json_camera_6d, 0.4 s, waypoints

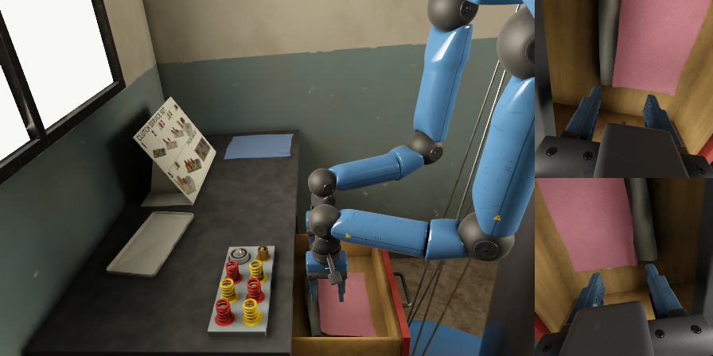R 164 207 1195, 9 87 48, -99 4 12, 56. L 150 292 1042, 9 87 48, 99 -4 -12, 56. Base. Camera 1545, -9 -87 -48
{"right": {"position": [0.164, 0.207, 1.195], "rotation": [-0.085, 0.483, -0.872, -0.992, 0.040, 0.119], "gripper": 0.056}, "left": {"position": [0.150, 0.292, 1.042], "rotation": [0.083, -0.482, 0.872, 0.992, -0.042, -0.117], "gripper": 0.056}, "base": [0.000, 0.000, 0.000]}

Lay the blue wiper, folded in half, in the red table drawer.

{"right": {"position": [0.153, 0.145, 1.169], "rotation": [-0.165, 0.486, -0.858, -0.982, 0.003, 0.191], "gripper": 0.057}, "left": {"position": [0.138, 0.229, 1.014], "rotation": [0.083, -0.482, 0.872, 0.992, -0.044, -0.119], "gripper": 0.056}, "base": [0.000, 0.000, 0.000]}
